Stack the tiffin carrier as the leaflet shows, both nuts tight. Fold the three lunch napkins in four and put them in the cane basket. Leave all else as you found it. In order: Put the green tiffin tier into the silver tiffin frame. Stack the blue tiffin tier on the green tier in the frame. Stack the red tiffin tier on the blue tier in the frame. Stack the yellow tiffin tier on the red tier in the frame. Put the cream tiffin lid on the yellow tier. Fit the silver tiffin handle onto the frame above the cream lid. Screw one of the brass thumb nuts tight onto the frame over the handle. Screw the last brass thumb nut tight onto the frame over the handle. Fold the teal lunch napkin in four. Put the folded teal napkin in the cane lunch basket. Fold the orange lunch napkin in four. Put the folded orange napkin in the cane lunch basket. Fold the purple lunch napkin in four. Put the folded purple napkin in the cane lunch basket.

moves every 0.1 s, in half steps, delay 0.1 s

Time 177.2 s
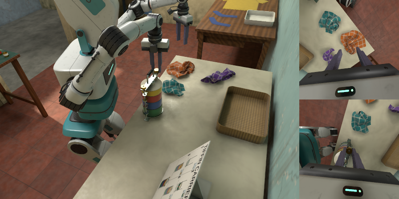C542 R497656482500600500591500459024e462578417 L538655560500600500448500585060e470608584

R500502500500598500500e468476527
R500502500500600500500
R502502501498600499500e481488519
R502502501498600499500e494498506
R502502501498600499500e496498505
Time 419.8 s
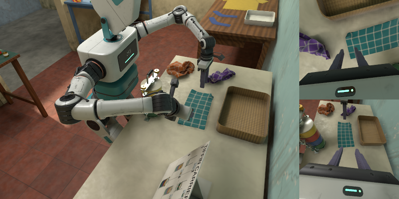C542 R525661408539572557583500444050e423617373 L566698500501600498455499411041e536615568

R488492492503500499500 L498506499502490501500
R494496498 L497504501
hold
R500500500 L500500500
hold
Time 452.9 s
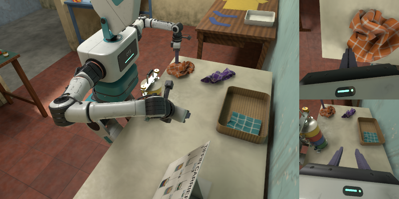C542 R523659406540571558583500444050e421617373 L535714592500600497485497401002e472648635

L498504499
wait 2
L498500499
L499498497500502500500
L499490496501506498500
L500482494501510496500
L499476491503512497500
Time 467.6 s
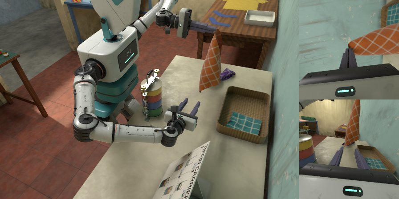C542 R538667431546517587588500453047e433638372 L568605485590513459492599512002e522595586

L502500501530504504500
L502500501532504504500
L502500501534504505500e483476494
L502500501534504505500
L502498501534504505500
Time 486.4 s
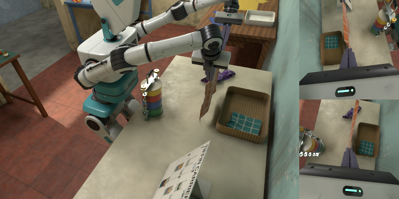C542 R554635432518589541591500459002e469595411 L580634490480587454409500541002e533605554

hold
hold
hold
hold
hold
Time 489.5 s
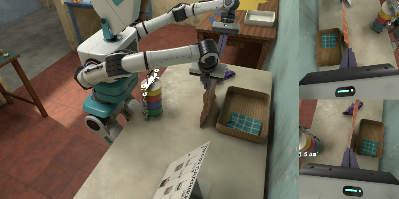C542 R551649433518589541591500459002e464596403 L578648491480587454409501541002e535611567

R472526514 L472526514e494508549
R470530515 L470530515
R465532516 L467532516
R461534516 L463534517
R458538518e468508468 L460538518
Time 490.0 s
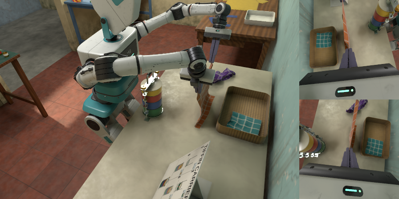C542 R542657437518589541591500459002e456595396 L569657495480587454409501541002e533615581

R458542520 L457544522
R455546521 L454548523
R453550522 L453550522
R449554521 L450554523
R449556521e475522473 L450556523e481518544
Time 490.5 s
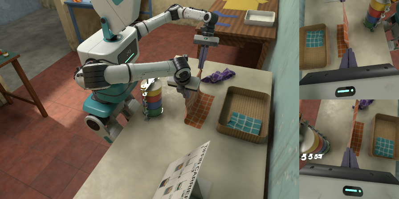C542 R529671443519589541591500459002e448597389 L556671501480587454409501541002e529621595

R453554520 L454554523e482514536
R460548518 L460548518
R470534513 L472536514
R482522509e493512489 L482522509
R492510504 L491510503
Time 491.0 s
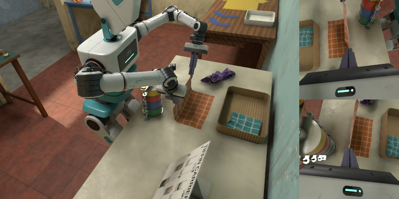C542 R519682448518589541591500459002e444601384 L546682506480587454409501541002e525625603

hold
R500500500
hold
hold
hold
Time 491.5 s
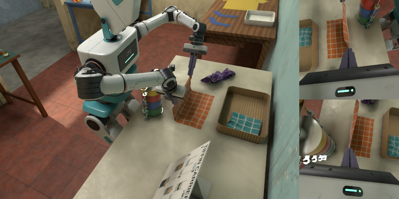C542 R519682448518589541591500459002e444602384 L546682506480587454409500541002e525625603

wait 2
R501500498 L502500501
R505502497 L504502499
R510506495 L509506497
R515510492 L518510491
R523514489497500501500 L525514487
R528518486 L528518486
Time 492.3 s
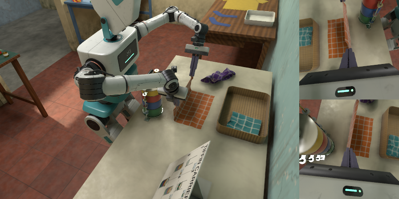C542 R523685446518590541591500459002e447603385 L550684504479587454409500542002e527626600

R528520486 L532520485
R528522486498502499500 L532520485
R528522486496502501500 L532522485
R528524486 L530524485
R530526487 L530526485
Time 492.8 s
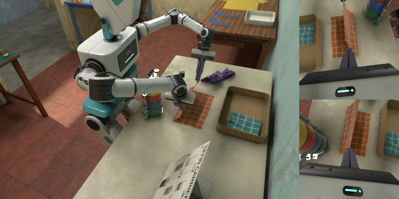C542 R531691442517591539591500459002e454607387 L558690500479587454409500541002e531628594

R530528487498500499500 L530528485e513504473
R527528488497500501500 L530528485
R527528488497500501500 L530528487
R528530486 L530530487
R525532487498500499500 L530530487
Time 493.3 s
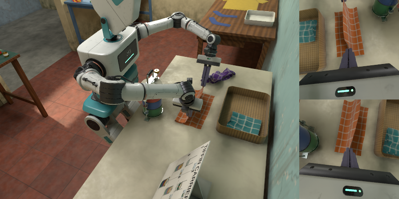C542 R539699439516591537591501459002e461613389 L567698496479587454409500542002e535631586

R525532487496500501500 L528530486
R525532487 L527532488
R525532489 L527532488
R522530490498502499500e521514513 L525530487
R518526489 L522526490
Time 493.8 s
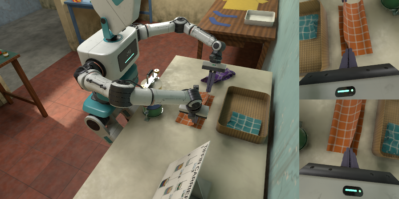C542 R546708435516592535591500459002e467619392 L575708492479587454409500542002e538636578

R513518492497500501500 L515520494
R508512496 L508512494
R504506499 L505506497
hold
hold
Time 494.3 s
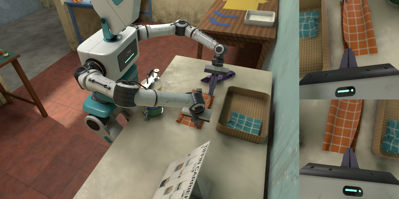C542 R547711434515593534591500459002e470621394 L577710491480587454409500541002e538638575

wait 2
R503500497500500500510 L504500499500500500510
R508500496500500500521 L508498496500500500519
R509500497 L508498494
R510498495500500500533 L509498497500500500530
R510498495 L509498497
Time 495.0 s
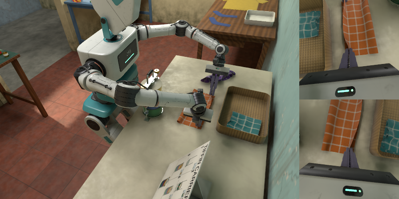C542 R549711433515593534591500459022e471622395 L578710491480587454409501541025e539639573

R509498497500500500524 L508498496500500500518
R509496497 L508498496
R508496496 L508496496
R505498497 L505498497
L503498499
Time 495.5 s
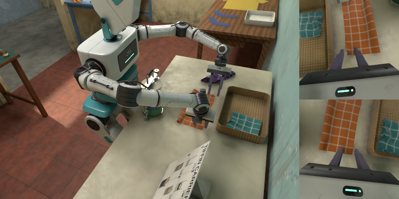C542 R551710433515593534591500459046e472623396 L580709490480587454409501541043e539639570

R500496500e502500501 L500496500502496501500e501488498
R501492498501502498500e495494496 L500494500504492501500
R499484496503502497500 L500488500506486502500
R496478494505502497500 L499484504508480503500
R493472496506504496500 L499482504508476503500
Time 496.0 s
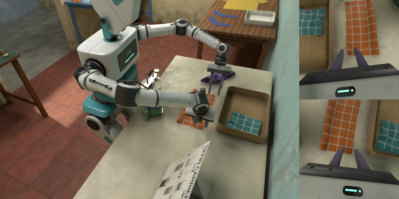C542 R551707432517592536591500458046e470621394 L580707490483588456405498532043e539635572

R492468493508504496500 L499480504509472503500
R491466491508502496500 L496480505511470504500
R487464487508502496500 L494480506511470504500
R485462489508504496500 L494482506511470504500
R483462488508504496500 L494484506511468506500
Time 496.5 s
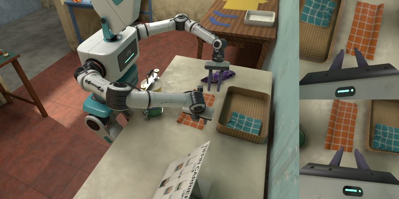C542 R548697429522588542589499455046e462618388 L579701491492592462400493503043e538628575

R482464485507504498500 L492486506511468506500e495472503
R480464483507504498500 L491486508511470504500e493466502
R478462482508502496500 L489486507511470504500
R477460482508502496500 L489490509511470504500
R477460482508504496500e461486483 L489492509511470506500
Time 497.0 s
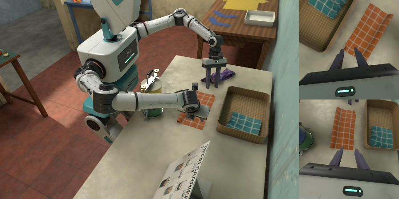C542 R542685424527584547588499452046e452616382 L576698494499596471405490470043e536620575

R477462482508504496503 L489492509509470505500
R475464479506502496500 L487494508511470504500
R473464479505502497500 L487496508511468504500
R474462477508504496500 L487496506511468504500
R476462477508504496500 L487500508511470506500
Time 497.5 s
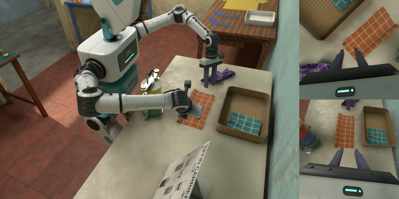C542 R535676419532580551586499449049e440614377 L573696496503598480418491444043e535615573

R474466477507502498500 L487500506511470504500e495478484
R473466479508502496500 L489502509511470504500e496478482
R474466477508504496500 L487502506511470504500
R474468477508504496500 L485504506511470506500
R476468477508502496500 L487508506509470505500
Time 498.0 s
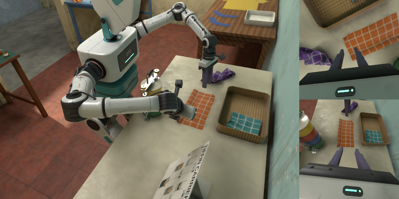C542 R528666412536575555584499446049e429616374 L570697498503600491438495422043e535611568

R476470477507502498500 L489508507509470503500
R480476479505502497500 L490508505509474503500
R483480482505502497500 L491506503508480503500
R489486488 L495506503506486502500
R494492494503502499500 L497504501504490501500
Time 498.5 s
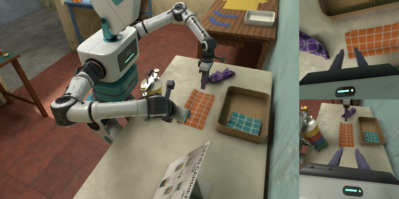C542 R523660407539571558583500444049e422617373 L567699499501600499457500410043e535610564

hold
hold
R500500500
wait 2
L500504500
L500512500
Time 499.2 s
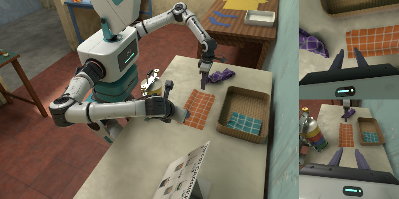C542 R523659406540571559583500444049e421618372 L567699499501600500459500409043e535610564

L500522500499502502500
L501530498497504501500e508524501
L501536496497504501500e509530503
L501538496497504501500
L501534496498504499500
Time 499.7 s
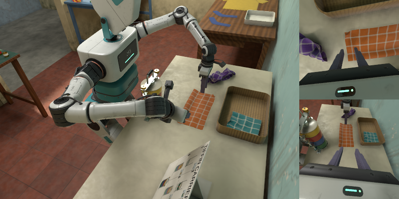C542 R523659406540571559583500444049e421618372 L567708498499600498456498410043e537616564

L501528498
L501520498500502500500
L500516500
L500512500
L500510500
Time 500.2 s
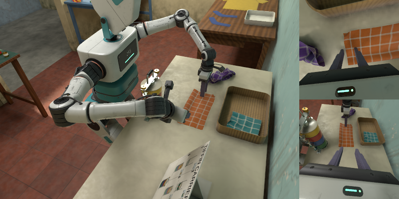C542 R523659406540571559583500444049e421618372 L567713498499600498454498411043e538619563

L500506500
L500504500
hold
L500504500500500500494
L499504497
L497504497500500500489
L497504497499500502500
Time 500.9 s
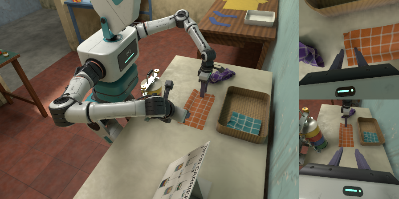C542 R523659406540571559583500444049e421618372 L567714497500600498454498411032e538620563

L497504497499500502495
L497504495
L497504495500500500495
L497504495
L497504495500500500495
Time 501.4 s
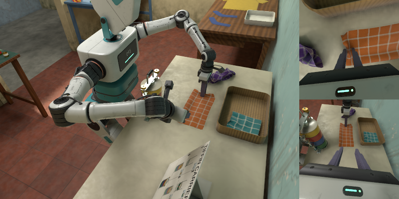C542 R523659406540571559583500444049e421618372 L567714496499600497455497411022e538620562

L496504494
L495504496497500501495
L496504494
L497504495500500500494
L496504494500500500494
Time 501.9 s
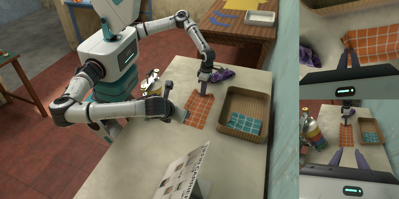C542 R523659406540571559583500444049e421618372 L566714495499600496455496411006e538620562

L496504494
hold
L497504495
hold
hold
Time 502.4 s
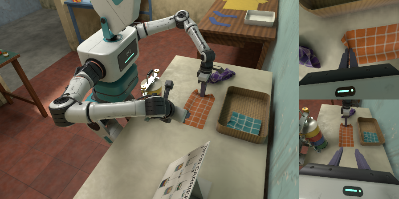C542 R523659406540571559583500444049e421618372 L565714494499600496455496411005e538620561

L498504499
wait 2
L499500497
L497496497
L497486495
L496474492e496482494
L494464492500500500495
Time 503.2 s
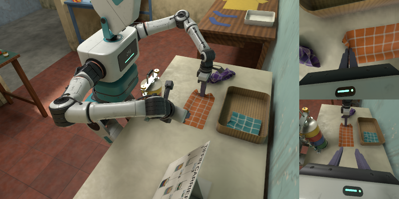C542 R523659406540571559583500444049e421618372 L565711493499600496455496411004e538618561

L494458492
L495450490
L496444488
L494440487
L494436485e489468490
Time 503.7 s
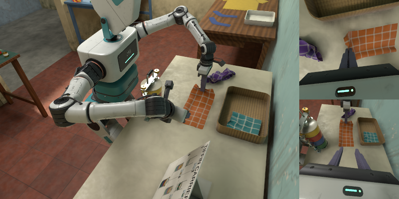C542 R523659406540571559583500444049e421618372 L563695490499600496455496411003e536612560

Re499492502 L494434485
L494432485
L494432487
L494432487
L496432486
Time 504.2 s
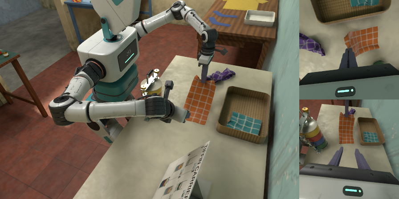C542 R523659406540571559583500444049e421617373 L561677486499600496455496411003e533604558

L498434487
L497436489500502500500e485474480
L497436489502504501500e482472479
L499438489501508496500
L501440490502514494500
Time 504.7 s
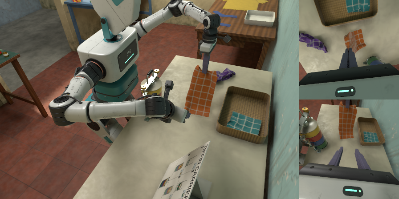C542 R523659406540571559583500444049e421617373 L561659483500600496452497413003e529597553

L503444491503518492500
L505446491503520491500
L505448491503524491500
L507450492503526491500
L509454492504526489500e481478481
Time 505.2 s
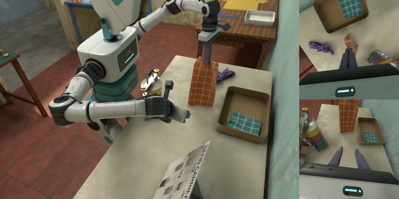C542 R523659406540571559583500444049e421617373 L562644480507600498434503425003e525593547

L508458494504528487500
L510460495504530487500
L515464494504530489500
L516468495506530487500
L516470495504532487500
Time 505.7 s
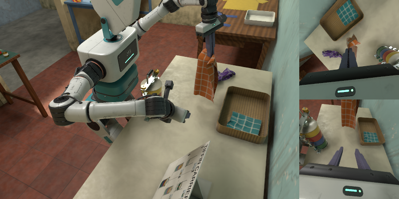C542 R523659406540571559583500444049e421617373 L566634479518598499417515446003e521589544

L518472496504534487500
L522476499504532487500
L524482497504532487500
L526484498504534487500e497492509
L528486497504532487500
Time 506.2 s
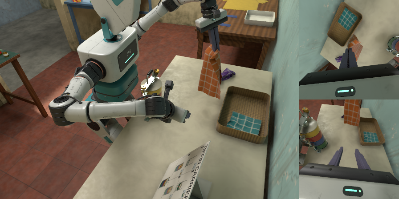C542 R523659406540571559583500444049e421617373 L572627478530595496407528476003e520587545

L528490497504532487500
L530494497504532487500
L534496499503530486500
L536498499504530487500
L539502498504530489500
